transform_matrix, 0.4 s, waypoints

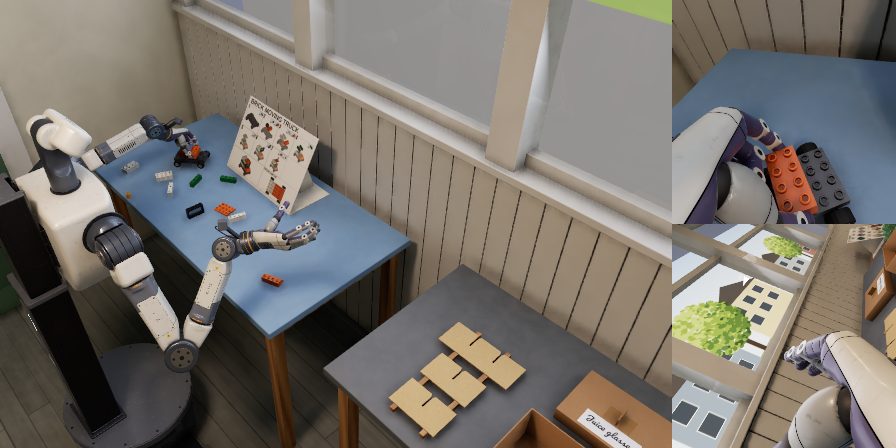R 480 -470 367, 93 -1 36, -2 -100 1, 96, tips 15 -12 123, 21 106 124, 4 106 125, -13 107 122, -28 104 102. L 660 442 54, 28 -35 -89, -77 -64 0, 37, tips 16 -12 125, 17 -84 126, 7 -45 62, -10 -43 56, -22 -41 51. Base. Camera -291 -1488 1410, 51 57 -65, 74 -67 -2
right matrix: -0.362 -0.019 0.932 0.480 0.015 -1.000 -0.014 -0.470 0.932 0.009 0.362 0.367; gripper: 0.096; thumb: 0.015 -0.012 0.123; index: 0.021 0.106 0.124; middle: 0.004 0.106 0.125; ring: -0.013 0.107 0.122; little: -0.028 0.104 0.102
left matrix: 0.571 -0.771 0.284 0.660 -0.689 -0.637 -0.346 0.442 0.447 0.002 -0.894 0.054; gripper: 0.037; thumb: 0.016 -0.012 0.125; index: 0.017 -0.084 0.126; middle: 0.007 -0.045 0.062; ring: -0.010 -0.043 0.056; little: -0.022 -0.041 0.051
base: 0.000 0.000 0.000

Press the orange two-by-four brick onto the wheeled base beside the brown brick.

right matrix: -0.362 -0.019 0.932 0.481 0.015 -1.000 -0.014 -0.470 0.932 0.009 0.362 0.367
left matrix: 0.571 -0.770 0.284 0.660 -0.688 -0.638 -0.346 0.442 0.447 0.002 -0.894 0.050; gripper: 0.022; thumb: 0.019 -0.048 0.115; index: 0.019 -0.047 0.117; middle: 0.007 -0.044 0.063; ring: -0.011 -0.042 0.056; little: -0.021 -0.041 0.052
